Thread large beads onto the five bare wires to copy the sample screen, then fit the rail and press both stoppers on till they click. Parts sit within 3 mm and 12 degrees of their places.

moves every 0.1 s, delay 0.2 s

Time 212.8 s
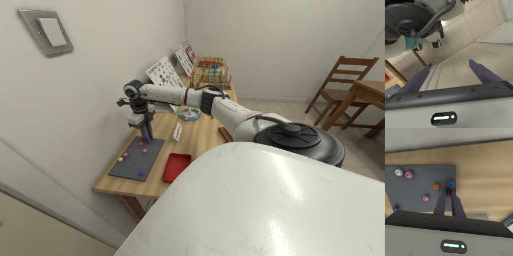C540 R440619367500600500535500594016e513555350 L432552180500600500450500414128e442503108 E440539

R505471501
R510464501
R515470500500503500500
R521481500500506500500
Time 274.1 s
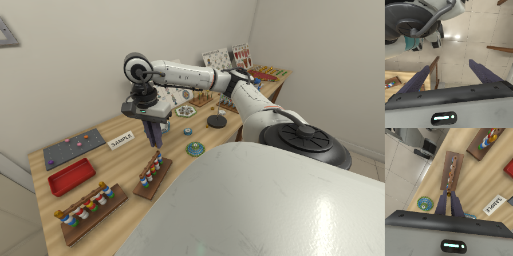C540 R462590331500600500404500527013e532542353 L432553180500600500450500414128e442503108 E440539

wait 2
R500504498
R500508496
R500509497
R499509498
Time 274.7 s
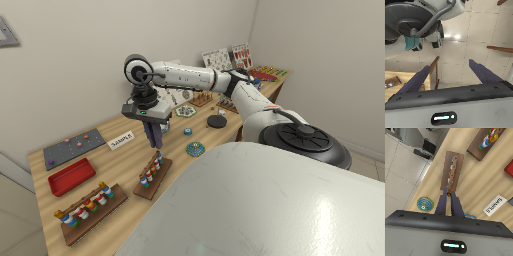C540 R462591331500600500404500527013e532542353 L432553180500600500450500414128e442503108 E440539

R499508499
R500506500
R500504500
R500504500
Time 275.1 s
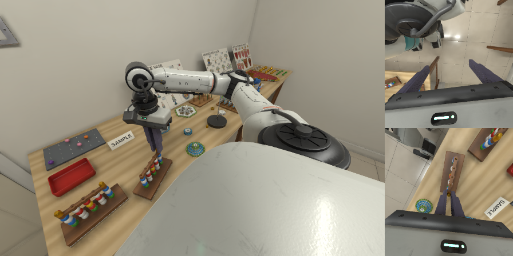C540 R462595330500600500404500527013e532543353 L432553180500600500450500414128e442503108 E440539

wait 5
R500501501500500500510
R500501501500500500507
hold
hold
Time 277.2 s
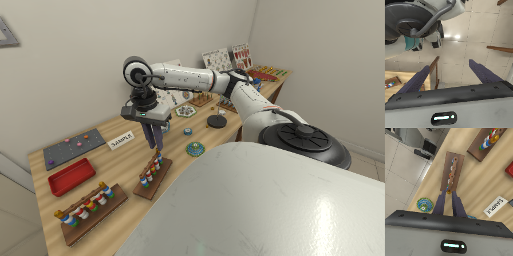C540 R462592330500600500404500527020e531542353 L432553180500600500450500414128e442503108 E440539

hold
R500501500
R500503500
R500505500
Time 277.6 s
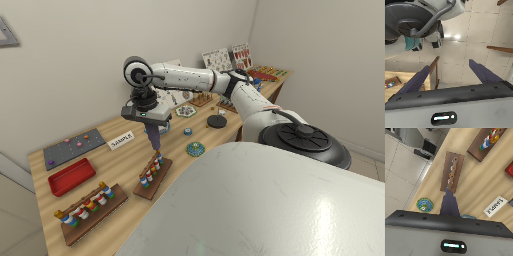C540 R462592330500600500404500527000e531542353 L432553180500600500450500414128e442503108 E440539

R500506500
R500509500
R500511500
R501513500
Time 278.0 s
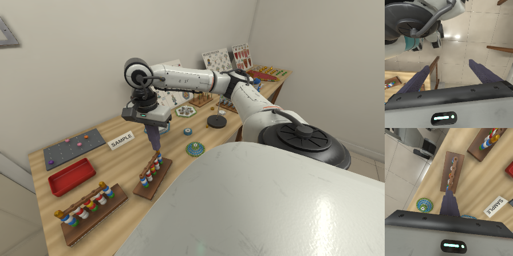C540 R462593331500600500404500527000e531543353 L432553180500600500450500414128e442503108 E440539

R501513500
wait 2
R501512500
R501509500
R501505500
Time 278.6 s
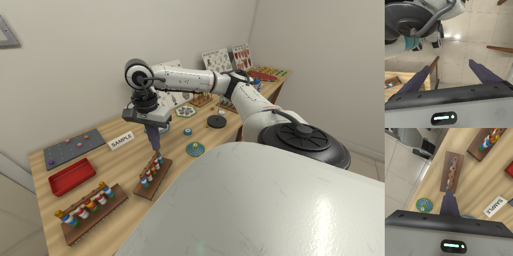C540 R462593331499600501404499527000e532543354 L432553180500600500450500414128e442503108 E440539

R501501500
R500498500500500500519
R500497500500500500500
Re499495500
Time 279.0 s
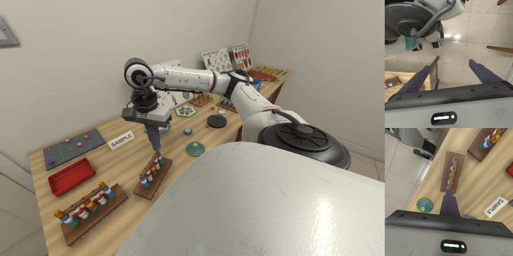C540 R462593330500600500404500527000e532543353 L432553180500600500450500414128e442503108 E440539

hold
R500501500
R500504500
R500508500
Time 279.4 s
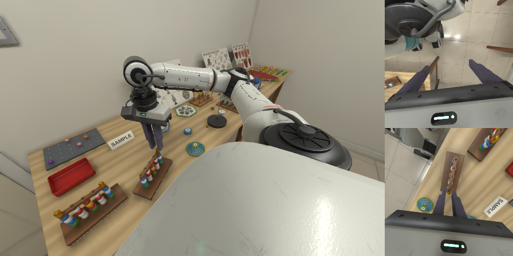C540 R462592330500600500404500527019e532541353 L432552180500600500450500414128e442503108 E440539

R500509500
R500508500
hold
hold
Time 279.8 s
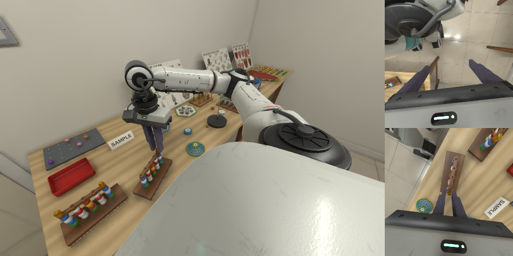C540 R462595330500600500404500527019e532542353 L432552180500600500450500414128e442503108 E440539

hold
R500501500500500500497
R500501500500500500496
hold
R500500500500500500497
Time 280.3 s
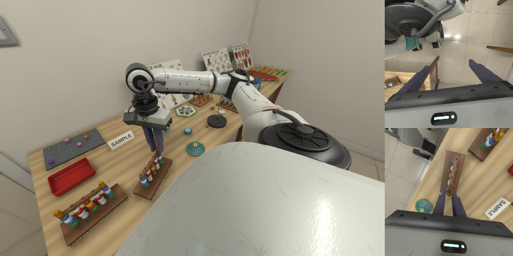C540 R462596330500600500404500527019e532543353 L432552180500600500450500414128e442503108 E440539

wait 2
R500499500
R500498500
R500497500500500500496
R500496500500500500509
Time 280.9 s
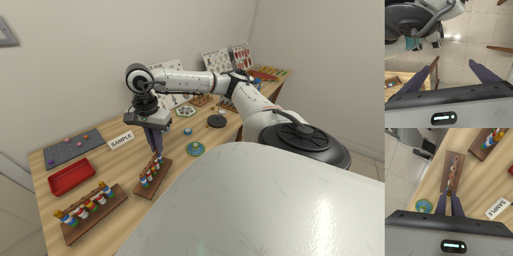C540 R462596330500600500404500527013e532543353 L432552180500600500450500414128e442503108 E440539

hold
hold
hold
R500498500500500500509
R500498500
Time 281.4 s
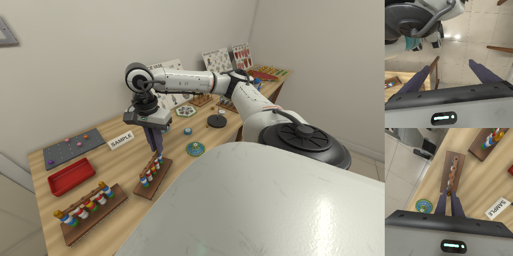C540 R462595330500600500404500527014e532543353 L432552180500600500450500414128e442503108 E440539

hold
hold
R500500500
R500501500
R500502500
R500503500
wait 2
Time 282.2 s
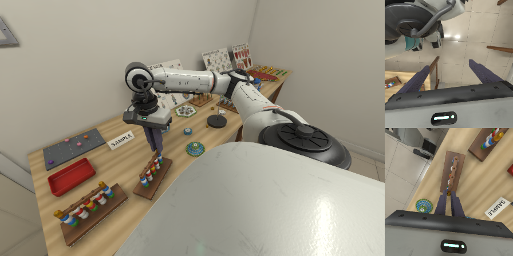C540 R462595330500600500404500527014e532543353 L432552180500600500450500414128e442503108 E440539

R500502500500500500510
R500502500500500500508
hold
hold
R500502500
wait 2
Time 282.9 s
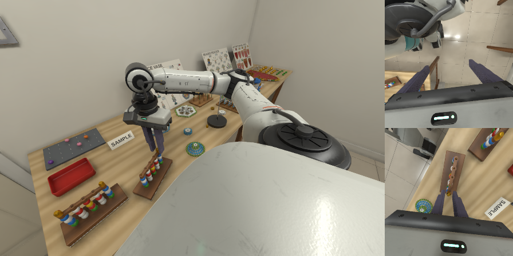C540 R462596330500600500404500527024e532543353 L432552180500600500450500414128e442503108 E440539

hold
R500492500
R501484501500500500510
R505481506
R510483511500501500500
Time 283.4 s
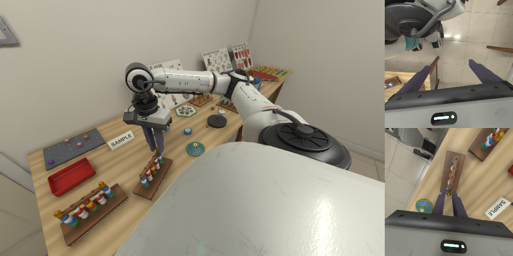C540 R462594330500600500404500527022e532542353 L432552180500600500450500414128e442503108 E440539

R515491519500505500500
R520501525500508500500
R526508532500510500500
R529511537500511500500
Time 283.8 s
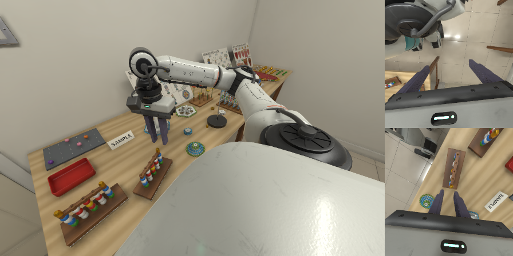C540 R466588335500600500405500530032e537540353 L432552180500600500450500414128e442503108 E440539

R531512539500510500500
R532512539500510500500
R532512539501510499500
R531512539501510499500
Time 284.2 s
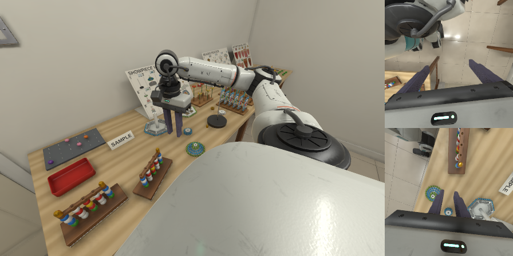C540 R479592351500600500411500545032e553540350 L432552180500600500450500414128e442503108 E440539

R531512539500510500500
R532512539500510500500
R531512539501511500500
R531512539501511500500
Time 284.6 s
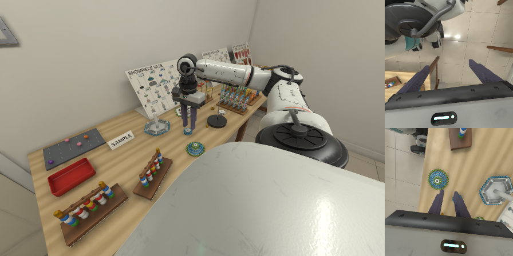C540 R493598368500600499419500558032e564539345 L432552180500600500450500414128e442503108 E440539

R530512538501510500500
R529512536501510500500
R523512529501509500500
R517512521501507500500
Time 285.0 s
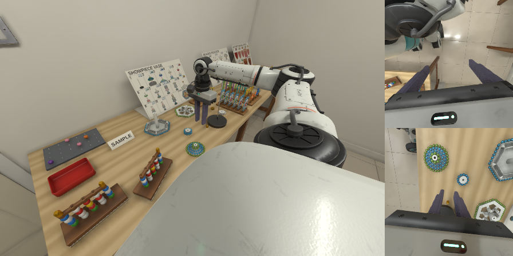C540 R507603386500600499429500571032e568537343 L432552180500600500450500414128e442503108 E440539

R511515514
R507517510
R504513506
R501507502
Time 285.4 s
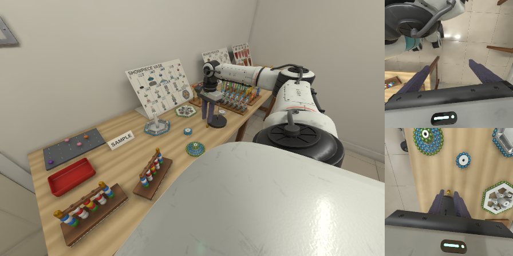C540 R516609396500600499437500578032e568537343 L432552180500600500450500414128e442503108 E440539

hold
hold
R500500500
hold
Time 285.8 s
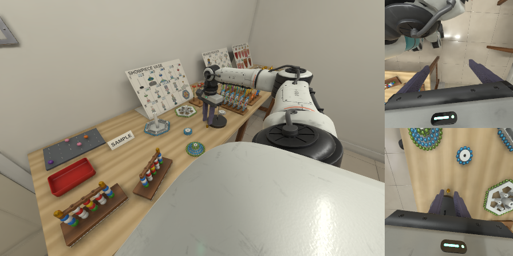C540 R517613397500600500437500577032e568538343 L432552180500600500450500414128e442503108 E440539

hold
R500505499500500500492
R501510499
R501514499
R500516499500501500500
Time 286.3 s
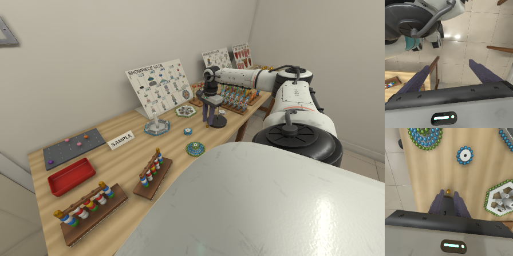C540 R517614397500600500437500577030e568538343 L432552180500600500450500414128e442503108 E440539

R500513500
R500509500
R500505500
hold
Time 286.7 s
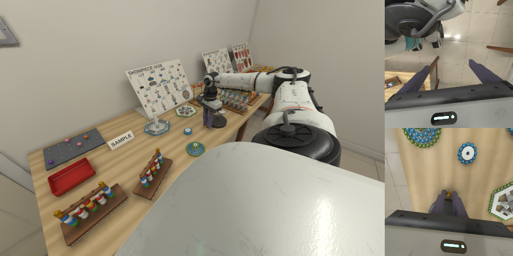C540 R517620397500600500437500578024e568538343 L432552180500600500450500414128e442503108 E440539

hold
R500499500500500500484
hold
hold
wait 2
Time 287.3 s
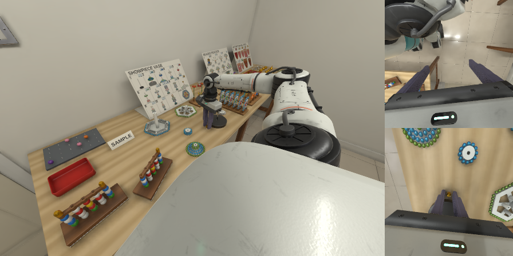C540 R517621397500600500437500578020e567538343 L432552180500600500450500414128e442503108 E440539

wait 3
R500493500
R500483500
R499469498
R496460494500499500500
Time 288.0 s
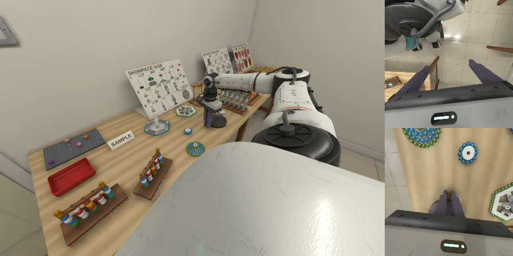C540 R517620397500600500437500578013e568538343 L432552180500600500450500414128e442503108 E440539

R490460485500497499500
R483466475499495499500
R476477466499493500500
R472487460499492500500
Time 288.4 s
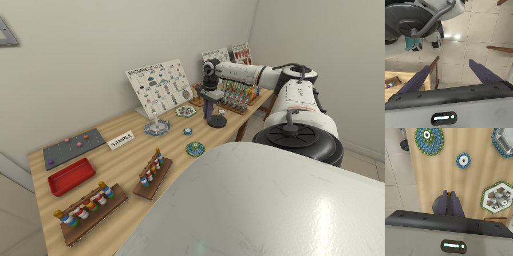C540 R514604394500600501436499577013e569537342 L432552180500600500450500414128e442503108 E440539

R471492458499492500500
R471494458499492500500
R471494459499491500500
R471494459499491500500
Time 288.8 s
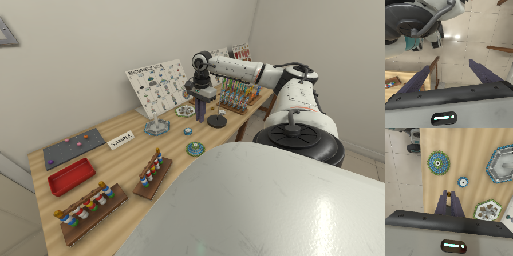C540 R503596377500600501428500569013e569536342 L432552180500600500450500414128e442503108 E440539

R471493458499492500500
R471493458499492500500e479503511
R471494459499492501500e475501510 Le498499499
R471494459499492500500e471502511 Le499501500
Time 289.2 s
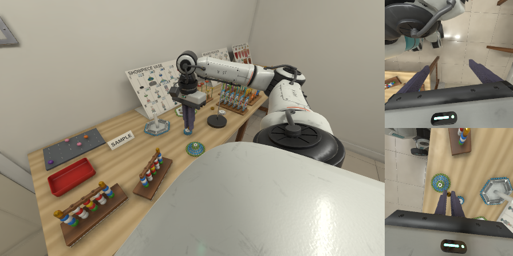C540 R490593359501600501419500559013e563539346 L432552180500600500450500414128e442503108 E440539

R471493458499492500500e465502512
R471493458500492500500e462502510
R472494459500492500500
R471493459499492500500
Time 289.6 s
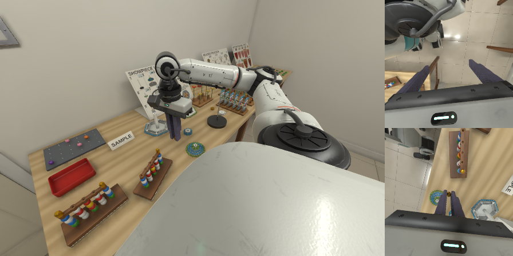C540 R477591340500600501412500548013e549540351 L432553180500600500450500414128e442503108 E440539

R471493459499492500500
R473494460499492501500
R477496467499492501500e463493498
R482499474499493500500e473489496
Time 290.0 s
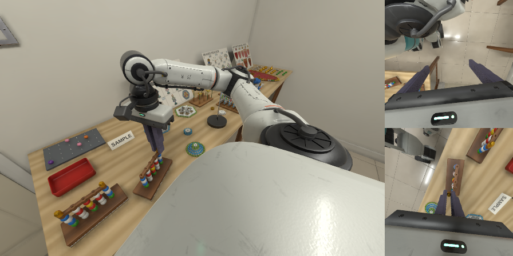C540 R464588321501600501407500537013e528540353 L432552180500600500450500414128e442503108 E440539

R486505480500496500500
R490510485
R495509492
R498506498
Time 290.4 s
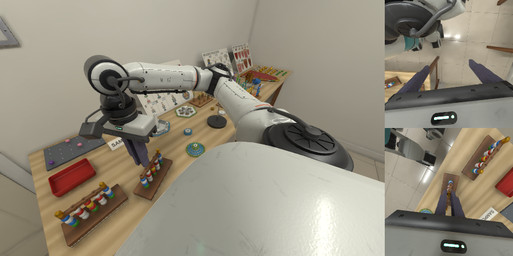C540 R455588309501600501404500528013e514538352 L432553180500600500450500414128e442503108 E440539

hold
hold
hold
hold
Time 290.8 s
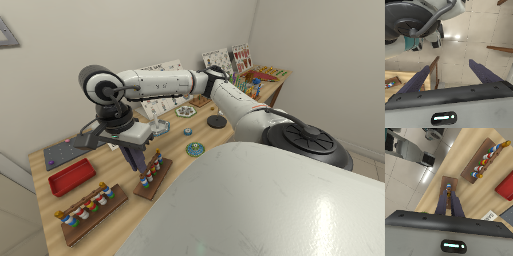C540 R454591307500600500404500528013e512540351 L432553180500600500450500414128e442504108 E440539

hold
R500504498
R500507496
R500509496
R499508498
R499507499
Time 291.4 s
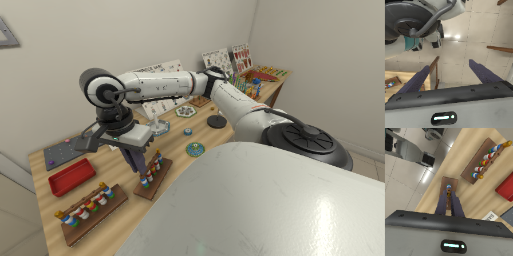C540 R454592306500600501404500528013e512540351 L432553180500600500450500414128e442504108 E440539

R500506500
R501505500
R500504500
R500503500
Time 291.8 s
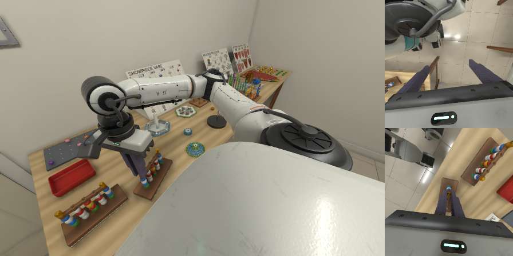C540 R454596306500600500404500528013e511542351 L432553180500600500450500414128e442504108 E440539

hold
hold
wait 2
R500501500499500500510
R500501500499500500507
